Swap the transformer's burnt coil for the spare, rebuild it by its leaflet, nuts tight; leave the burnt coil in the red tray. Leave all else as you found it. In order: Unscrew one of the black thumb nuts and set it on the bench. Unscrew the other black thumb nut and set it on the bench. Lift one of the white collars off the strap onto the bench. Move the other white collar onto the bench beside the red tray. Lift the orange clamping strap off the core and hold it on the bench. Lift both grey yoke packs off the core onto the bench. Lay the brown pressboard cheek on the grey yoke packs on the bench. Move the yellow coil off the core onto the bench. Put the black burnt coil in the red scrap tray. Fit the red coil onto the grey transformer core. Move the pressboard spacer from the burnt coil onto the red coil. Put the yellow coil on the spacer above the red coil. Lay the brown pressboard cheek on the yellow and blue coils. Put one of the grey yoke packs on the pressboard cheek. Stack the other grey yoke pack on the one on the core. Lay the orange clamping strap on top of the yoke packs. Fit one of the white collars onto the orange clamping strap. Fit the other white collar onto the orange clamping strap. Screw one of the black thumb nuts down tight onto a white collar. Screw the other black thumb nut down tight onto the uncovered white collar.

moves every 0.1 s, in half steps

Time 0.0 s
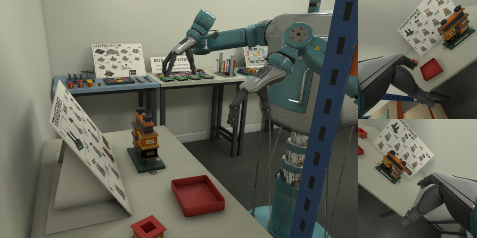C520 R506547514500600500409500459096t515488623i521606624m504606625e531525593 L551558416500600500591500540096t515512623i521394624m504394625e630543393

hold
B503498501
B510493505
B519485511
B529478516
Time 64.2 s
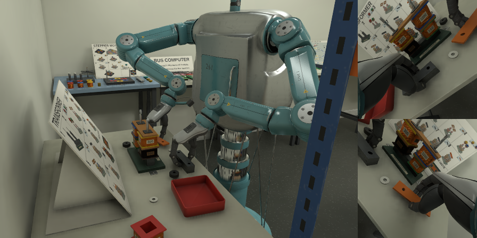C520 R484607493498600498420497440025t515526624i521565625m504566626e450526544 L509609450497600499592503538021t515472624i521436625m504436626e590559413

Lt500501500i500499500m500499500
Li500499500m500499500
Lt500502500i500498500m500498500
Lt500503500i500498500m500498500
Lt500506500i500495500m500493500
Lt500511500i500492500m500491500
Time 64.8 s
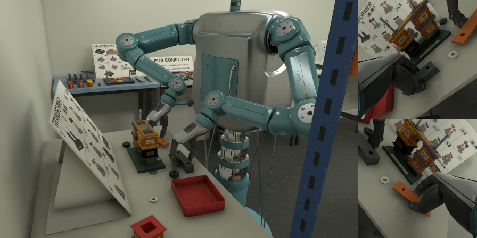C520 R484607493498600498420497440025t515526624i521565625m504566626e450526544 L509609450497600499592503538030t515475624i521431626m504430626e590559413

Lt500511500m500494499
Lt500510500i500496500
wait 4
Lt501501501
hold
Lt500500501
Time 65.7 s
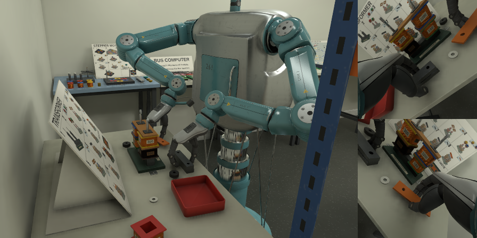C520 R484607493498600498420497440025t515526624i521565625m504566626e450526544 L509609450497600499592503538044t515484624i521425626m504426625e590559413

Rt502515496i500491497m500494498 Lt500499501
L500492500
L500472500t500498500
L496448501t500505499i500494499m501493500
L488428502t500509499i500489500m501489500
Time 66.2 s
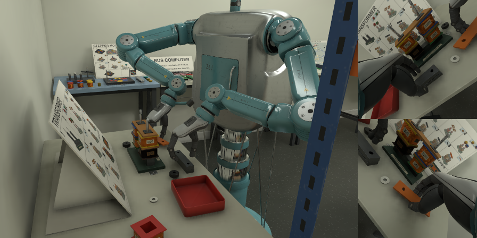C520 R484607493498600498420497440025t515526624i522565625m504566626e450526544 L509601451497600499592503538048t515485625i521423625m504422625e589557412

L479414505t500508500
L469406507e438476490
L463402510
L461400510
L463402510
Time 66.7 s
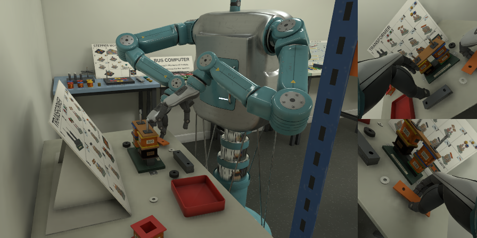C520 R484607493497600498420497440025t515526624i522565625m504566626e450526544 L500576453497600499592503538062t515492625i521415626m505415625e574552410

L463404508500500498500
L459418509
L455442511
L448476515e450480516
L442514515
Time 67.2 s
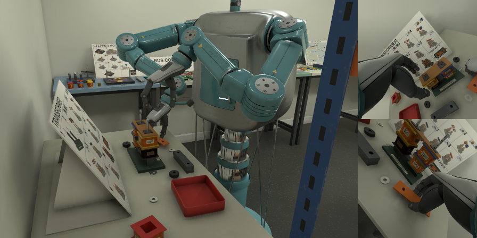C520 R484607493497600498420497440025t515526624i522565625m504566626e450526544 L488562456498600499592502538062t515492625i521415626m505415625e556544413

L435544514
L434562517
L447564513
L471560509
L490542502
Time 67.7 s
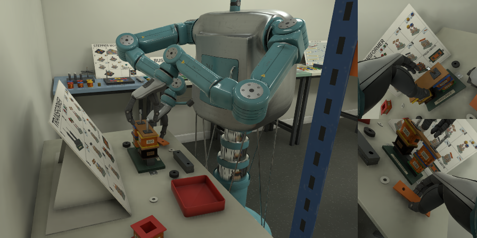C520 R484607493498600498420497440025t515526624i522565625m504566626e450526544 L476576459498600499592502538062t515492625i521415626m505415625e551548420

L498520500
hold
hold
L500500500
L500502500
L500510500
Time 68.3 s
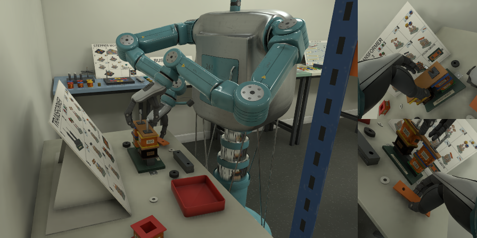C520 R484607493498600498420497440025t515526624i522565625m504566626e450526544 L476578459498600499592502538062t515492625i521415626m505415625e552550421

L500518500t500499499i500502499m500503500
L500520500t500497499i500504499m500505500
L500516500t500496500i500505500
L500508500t500495500i500506500m500505500
Lt500495500m500505500
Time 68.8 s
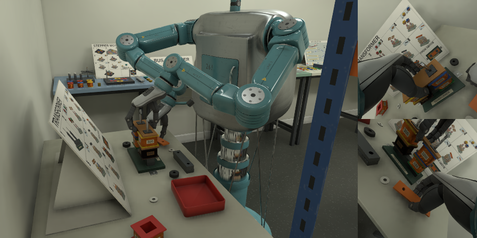C520 R484607493498600498420497440025t515526624i522565625m504566626e450526544 L476582459498600499592502538051t515487624i521421625m505421625e553552421

Lt500496500i500505500m500505500
L500500500t500496500i500505500m500505500
Lt500496500m500505500
Lt500499500i501500500m499500500
Lt500495500i500502500m499500500
Lt500491499i500504500m500502499
L500498500t500489498i500506499m500503499
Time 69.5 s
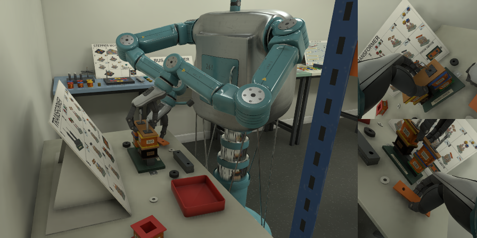C520 R484607493498600498420497440025t515526624i522565625m504566626e450526544 L476582459498600499592502538044t515484624i521424625m504424625e553552421

L500492500i500506499m500504499
L500474500t501489499i500508499m500506499
L500458500e487476492
L500448500m500505499
L500446500
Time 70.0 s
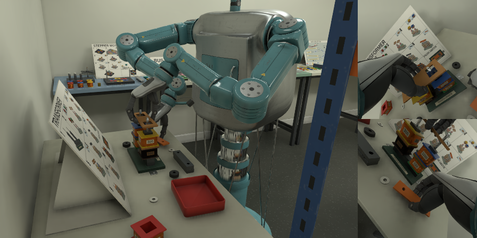C520 R484607493498600498420497440025t515526624i522565625m504566626e450526544 L476573459498600499592502538044t515484625i521426625m504425625e551548420

L500444500
L508444499
L537458490
L568478483
L584506478
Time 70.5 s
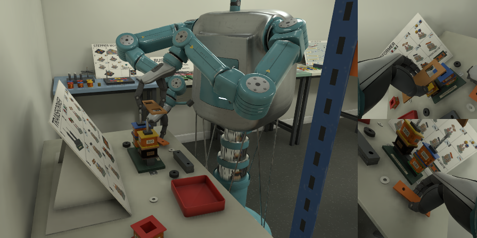C520 R484607493498600498420497440025t515526624i522565625m504566626e450526544 L485563456497600499592503538043t515484625i521426625m504425625e552544416

L580530479
L568560483
L555582487e578530483
L549594488
L547596488500498498500
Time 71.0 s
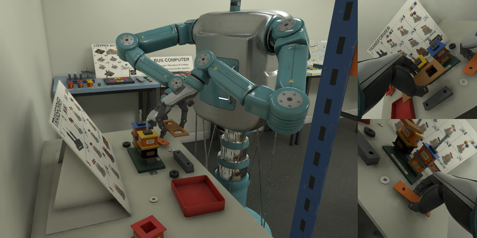C520 R484607493498600498420497440025t515526624i522565625m504566626e450526544 L501581452498600499592502538043t515484625i521426625m504425625e572551411

L545596489
L541594489
L527582494
L514564498
L502542500e513506504
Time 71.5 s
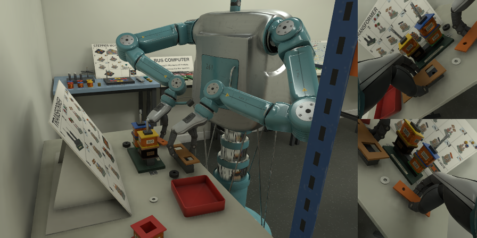C520 R484607493498600498420497440025t515526624i522565625m504566626e450526544 L508602451499600499592502539043t515484625i521426625m504425625e588558413

L500526500t500491499i499505499m500503499
L500512500t500497500i500502500m500501500
Lt500501500i500499500m500499500
Lt500501500i500499500m500499500
L500502500t500502500i500498500m500498500
Lt500502500i500498500m500497500
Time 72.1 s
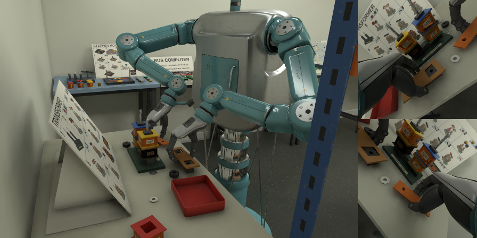C520 R484607493498600498420497440025t515526624i522565625m504566626e450526544 L508604451499600499592502539048t515486625i521423625m504423625e588558413

Lt500506500i500494500m500494500
Lt500506500i500492500m500492500
Li500493500
hold
hold
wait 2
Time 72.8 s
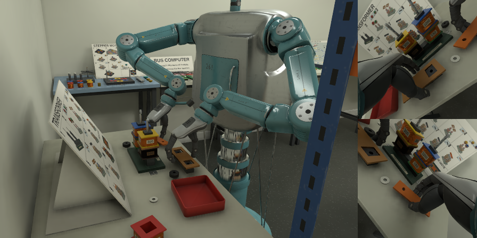C520 R484607493498600498420497440025t515526624i522565625m504566626e450526544 L508604451498600499592502539062t515492625i521415626m504415625e588558413

L500478500
L500454500
L500430500
L500414500
L500402500e466466479
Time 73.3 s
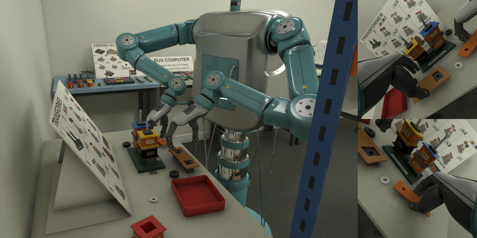C520 R484607493497600498420497440025t515526624i522565625m504566626e450526544 L508591450498600499592502539062t515492625i521415626m504415625e585555411

L498396500e458462478
L496396501e450462482
L492402499t500503500i500496500m500496500
L473420498
L451442498t500503500
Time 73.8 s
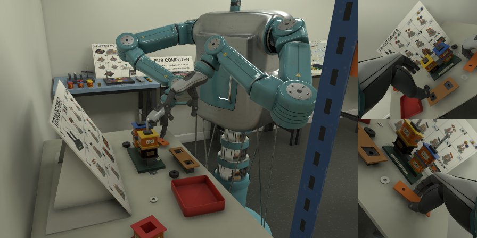C520 R484607493497600498420497440025t515526624i522565625m504566626e450526544 L506566450498600499592502539067t515494625i521412626m504412625e572545407

L424470496502502498500
L404490493
L402508494
L412522496500500500500
L441548495
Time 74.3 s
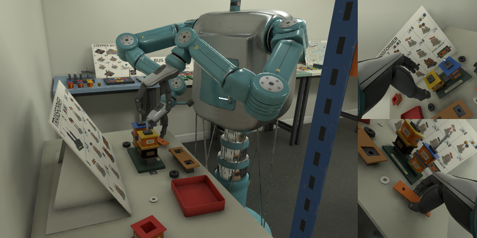C520 R484607493497600498420497440025t515526624i522565625m504566626e450526544 L484563449500600500592500538069t515495625i521411626m504411625e557543412

L467570497e504522512
L489572498
L498558498
L500534500
L500512500500500500500
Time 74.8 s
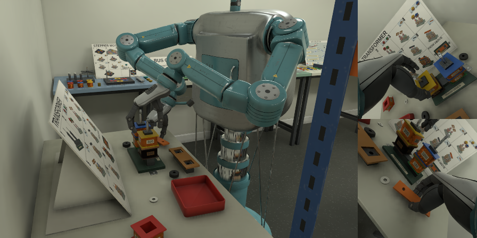C520 R484607493498600498420497440025t515526624i522565625m504566626e450526544 L480578449500600500592500538069t515495625i521411626m504411625e559548415

hold
hold
L502518502
L502536502t500499500i500502500m500503500
L500542500t500497500i500504500m500505500
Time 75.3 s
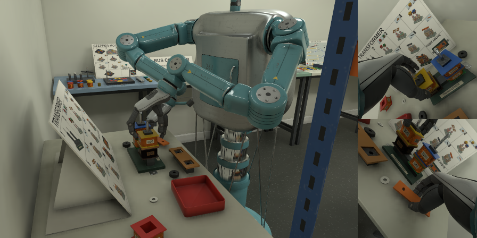C520 R484607493498600498420497440025t515526624i522565625m504566626e450526544 L480583449500600500592500538068t515495625i521412626m504412625e560550415

L500532500i500504500m500505500
L500518500t500497500i500505500m500505500
Lt500497500i500505500m500505500
Lt500497500i500505500m500505500
L500500500t500497500i500505500m500505500
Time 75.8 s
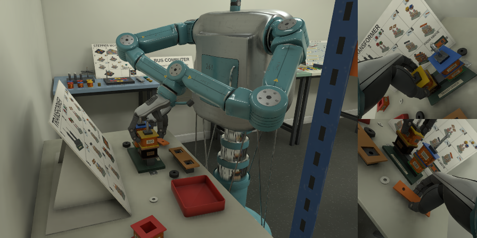C520 R484607493498600498420497440025t515526624i522565625m504566626e450526544 L480586449500600500592500538056t515491625i521419626m504420625e561551416

Lt500497500i500505500m500501500
Lt500496500i500505500m500499500
Lt500501500i500501500m500501500
Lt500493499i500505499m500504499
Lt501486498i500510498m500507498
Lt501480497i499514498m500508498
L500496500
L500490500t501480497i499515498m500509499
L500474500
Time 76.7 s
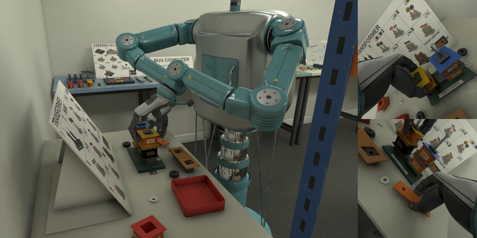C520 R484607493498600498420497440025t515526624i522565625m504566626e450526544 L480585449500600500592500538051t515488624i521422625m504422625e561551416

L500456502
L502444502
L502442502
L500442500e482472491
L500442500e482470491
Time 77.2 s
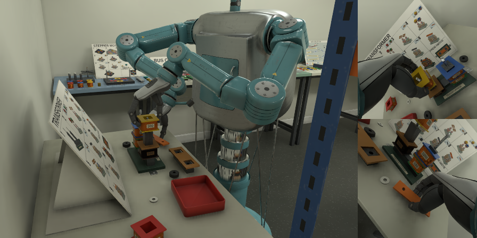C520 R484607493498600498420497440025t515526624i522565625m504566626e450526544 L480571449500600500593500538051t515488624i521423625m504422626e558546414

L500444500e483472493
L500446498
L500444488
L500448474
L501466445
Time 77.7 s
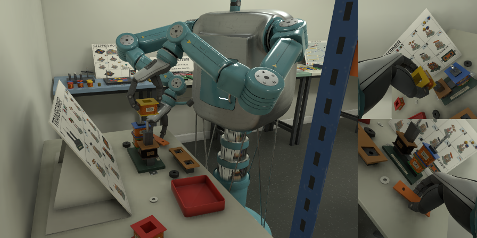C520 R484607493498600498420497440025t515526624i522565625m504566626e450526544 L480558445500600500593500538051t515488624i521423625m504422626e554539412

L504492422
L504532424
L503566441
L501588457
L502596463
